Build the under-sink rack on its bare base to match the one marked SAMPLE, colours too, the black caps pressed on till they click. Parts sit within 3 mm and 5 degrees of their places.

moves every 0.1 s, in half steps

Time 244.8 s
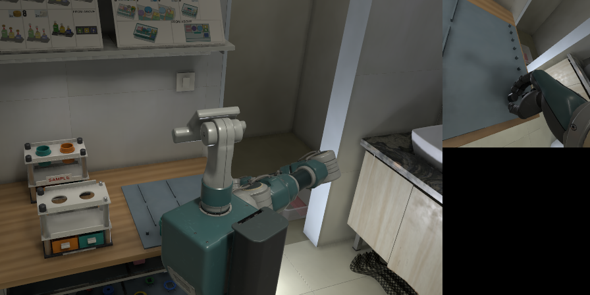C529 R531773599500600499518501598024t515527624i524566625m506565625r490540566l479539559e598685558

Rt500503500i500495500m500496500
Rt500503500i500495500m500495500
Rt500504500i500495500m500496500
Rt500504500i500495500m500495500
Rt500501500i500499500m500499500
Rt501506499i499498499m500498499r500500499l500500499
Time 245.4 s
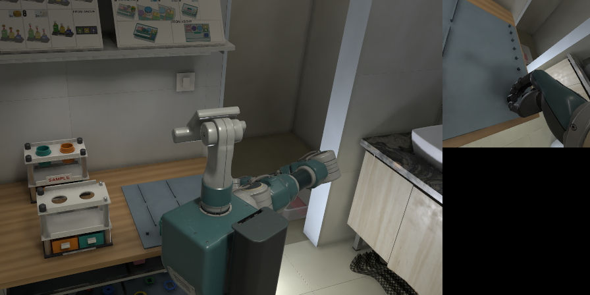C529 R531773599500600499518501598016t515529625i524560626m506560626r490540566l479539559e598685558

Rt501510497i499496498m500496498r500500497l500500497
Rt501512496i499495498m500495497l501500497
R499484497t501512496i499493498m500493497r500500497
R497458497t501511497r500500497l501501498
R481436494l500500498
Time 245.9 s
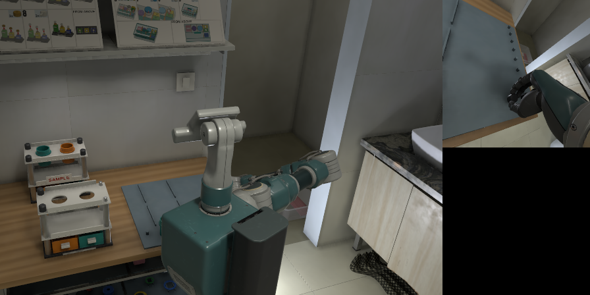C529 R531769599500600499518501598014t515530624i524560625m506560625r490540562l479540556e599684557

R452430490503498499500m500494498r500500497l500500498
R421436486501494498500t501512497r500500497l500500498
R402448485500492500500
R394454483500492500500r500501498l500501498
R392456482500492500500
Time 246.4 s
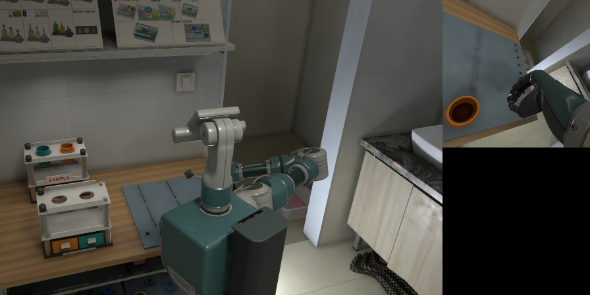C529 R512754596500600500514500599014t515530624i524560625m506560625r491540558l479540553e589687566

R392456482500492500500
R395458481500492500500r499501499l500501499e407502550
R395456481500492500500
R392456482500492500500
R393456481500492500500r500502499
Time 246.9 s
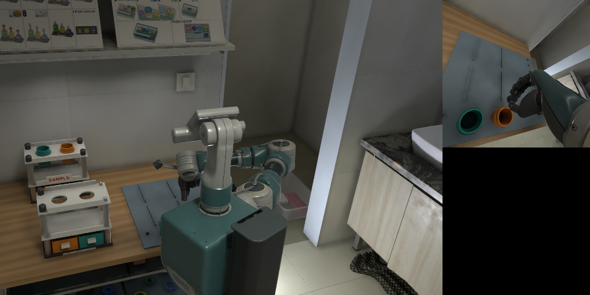C529 R484743592500600500507500600014t515530624i524560625m506560625r490541557l478542551e564688578

R395456481500492500500
R395456481500492500500e397486517
R395458481500492500500e398480511
R393456481501492503500
R395456481501492503500
